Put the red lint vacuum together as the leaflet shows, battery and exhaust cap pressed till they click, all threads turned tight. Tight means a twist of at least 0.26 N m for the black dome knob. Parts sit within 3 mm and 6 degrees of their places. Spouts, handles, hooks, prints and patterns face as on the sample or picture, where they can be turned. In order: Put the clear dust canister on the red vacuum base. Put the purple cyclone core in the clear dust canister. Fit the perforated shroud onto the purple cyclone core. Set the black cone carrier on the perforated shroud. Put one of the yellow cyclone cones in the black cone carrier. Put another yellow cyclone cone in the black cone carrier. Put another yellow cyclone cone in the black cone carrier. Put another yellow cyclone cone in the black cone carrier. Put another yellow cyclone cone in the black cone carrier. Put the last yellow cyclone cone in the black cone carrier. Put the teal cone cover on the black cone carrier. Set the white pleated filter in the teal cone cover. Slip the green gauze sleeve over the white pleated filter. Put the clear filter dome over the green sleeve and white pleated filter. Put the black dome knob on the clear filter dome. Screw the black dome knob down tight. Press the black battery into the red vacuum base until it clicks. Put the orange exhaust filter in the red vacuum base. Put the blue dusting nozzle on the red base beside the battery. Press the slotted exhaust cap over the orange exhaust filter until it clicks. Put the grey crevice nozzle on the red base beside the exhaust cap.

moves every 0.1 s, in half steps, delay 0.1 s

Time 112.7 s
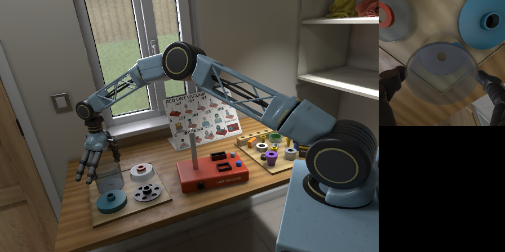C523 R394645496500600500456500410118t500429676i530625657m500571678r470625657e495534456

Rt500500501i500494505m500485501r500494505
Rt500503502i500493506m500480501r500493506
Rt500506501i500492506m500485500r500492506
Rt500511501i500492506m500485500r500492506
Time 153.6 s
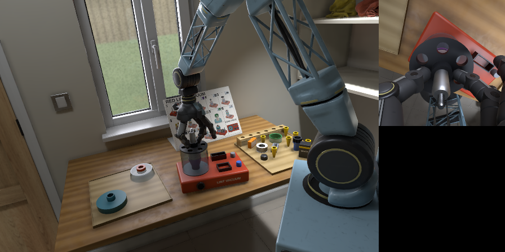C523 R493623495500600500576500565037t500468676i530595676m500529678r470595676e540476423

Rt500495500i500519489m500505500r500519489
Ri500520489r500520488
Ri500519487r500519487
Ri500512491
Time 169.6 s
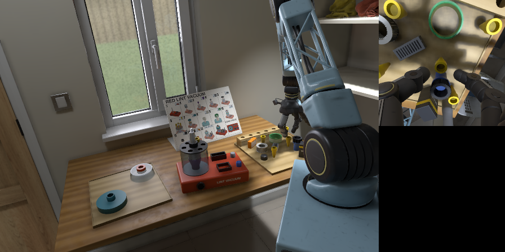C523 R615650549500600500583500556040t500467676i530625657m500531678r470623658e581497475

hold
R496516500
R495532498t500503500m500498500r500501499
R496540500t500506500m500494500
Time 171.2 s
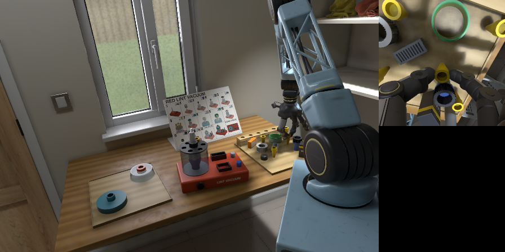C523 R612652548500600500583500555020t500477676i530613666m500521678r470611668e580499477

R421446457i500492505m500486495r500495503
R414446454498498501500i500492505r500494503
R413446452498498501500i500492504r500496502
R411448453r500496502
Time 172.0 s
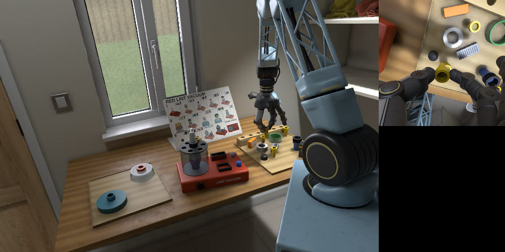C523 R575629528500600500581500558020t500477676i530596675m500521678r470598675e563479446

R408456452498498501500
R408460450498496501500
R408464450
R405466449500498500500
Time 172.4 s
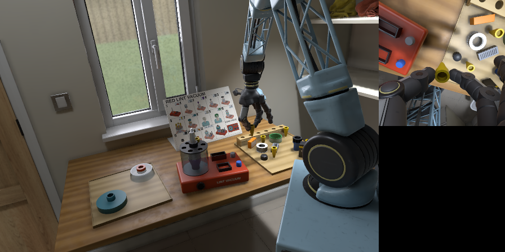C523 R558621519500600500580500559020t500477676i530595676m500521678r470595676e561474435

R405468449500498500500
R405472449498496501500
R403476449
R402480448498498501500
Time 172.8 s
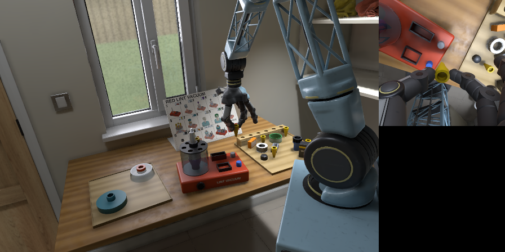C523 R538615508501600500579500561020t500477676i530595676m500521678r470595676e559470424

R402482446500498500500
R402484446499496503500
R400484447
R403484449498498501500
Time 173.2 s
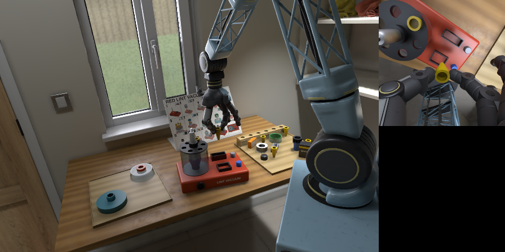C523 R518612497500600500578500562020t500477676i530595676m500521678r470595676e556469417

R414490454500498500500
R427502461
R455514475
R481524491
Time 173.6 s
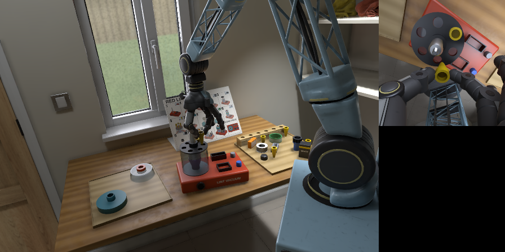C523 R501610488501600500578499563020t500477676i530595676m500521678r470595677e552469413

R497520497498498501500
hold
hold
hold
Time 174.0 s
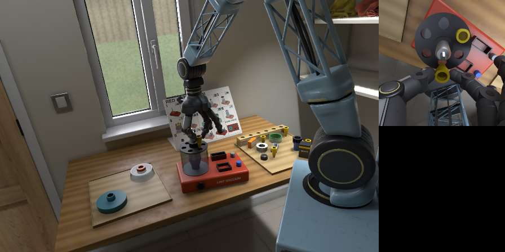C523 R500614487501600499577500564020t500477676i530595676m500521678r470595677e550470414

R501502502
R501504502
R500512500
R500520500
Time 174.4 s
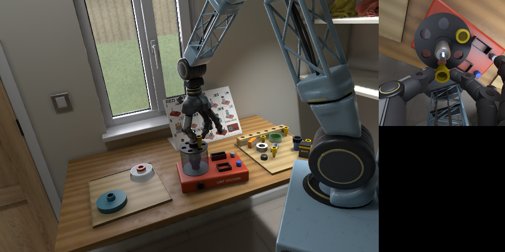C523 R500614488501600499577500564020t500477676i530595676m500521678r470595677e549470414

R500530500
R500534500e490508517
R502532499501500502500
R502524499
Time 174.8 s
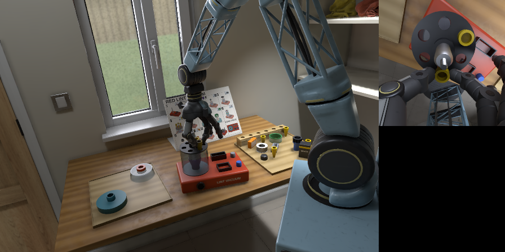C523 R499620488501600499577500564020t500477676i530595676m500521678r470595677e547472417

R502512499
R500504500
hold
hold
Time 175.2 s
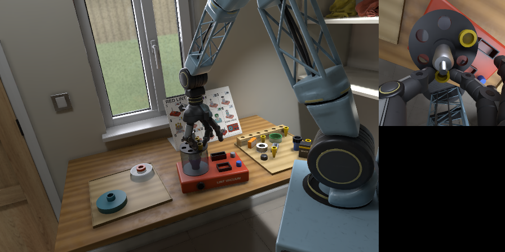C523 R500623488500600500577500564020t500477676i530595676m500521678r470595677e546473419

R498504501t500506498m500489496
R500506500t500502500m500496499
R500504500t500499500m500501500
hold
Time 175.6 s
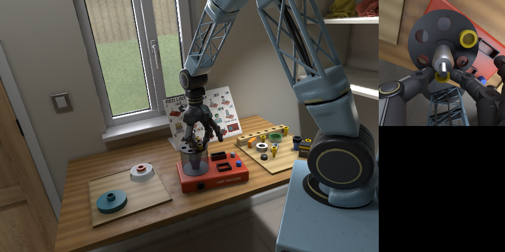C523 R500624488500600500577500564022t500477676i530595676m500522679r470595677e546473419

Rt500499500m500501500
Rt500499500
Rt500497500m500503500
Rt500495499m500505499
Ri500502499m500504500r500502499
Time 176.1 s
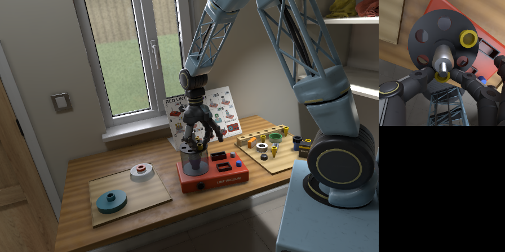C523 R500624488500600500577500564025t500475676i530595676m500524679r470595677e546473419

Rt500498500i500515492m500502500r500516492
Rt500499500i500517491r500520488
Ri500516490m500499500r500521487
Ri500515489r500515488
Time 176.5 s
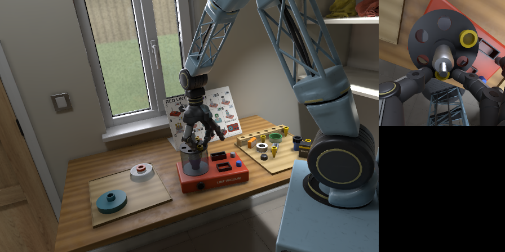C523 R500624488500600500577500564033t500471676i530606670m500528679r470607671e546473419

Ri500513490r500511491
hold
Ri500505496r500503497
R501490502t500496500i500502498m500503499r500503497
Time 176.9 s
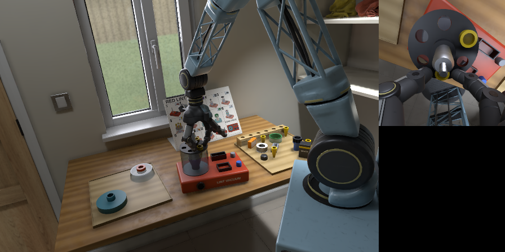C523 R500624488500600500577500564032t500471676i530623658m500527678r470619662e546473419

R503472501m500504499
R516458506500498500500t500496500i500501499m500504500r500507494
R536456513500496500500
R561470527500492500500
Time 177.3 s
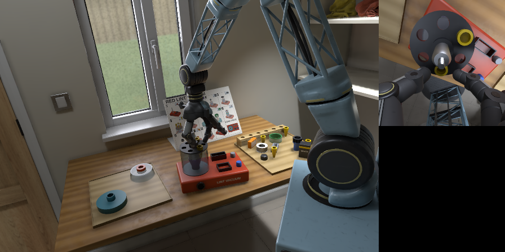C523 R502617488500600500577500564039t500468676i530624657m500530678r470619662e551471416

R584490536499488498500
R601506545499486498500
R606512547500486500500
R608516546500486500500
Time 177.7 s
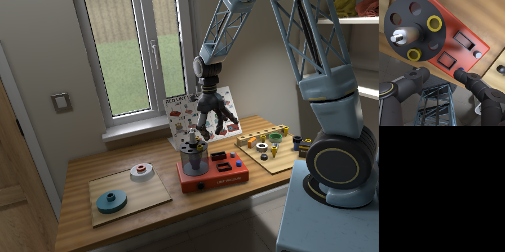C523 R520616496500600499571500571040t500467676i530624657m500531678r470624658e557469419

R605520545502486499500
R601528545501486497500
R600532543501488497500
R598538542499488498500
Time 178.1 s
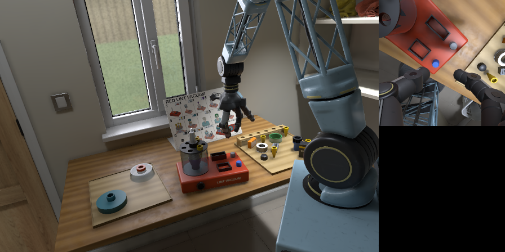C523 R539620504500600500564501577040t500467676i530624657m500531678r470624658e560470424

R598544542500488500500
R595550541502488499500
R594554539502488499500
R592558538502488499500
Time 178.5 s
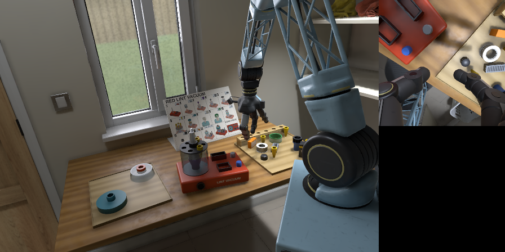C523 R559629513500600499557501582040t500467676i530624657m500531678r470624658e563474436

R592562539501488497500
R588560539501488497500
R582554535502488499500
R568546528502492499500
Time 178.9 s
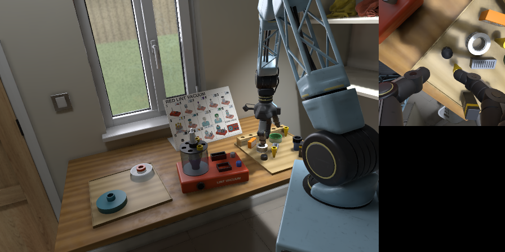C523 R580643522500600499548501588040t500467676i530624657m500531678r470624658e570482454

R546536518502494499500
R522522510
hold
hold
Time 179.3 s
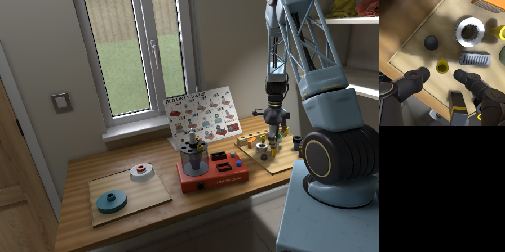C523 R589649525500600500544500590040t500467676i530624657m500531678r470624658e573486460

hold
R500500500
R500504500
R500516500
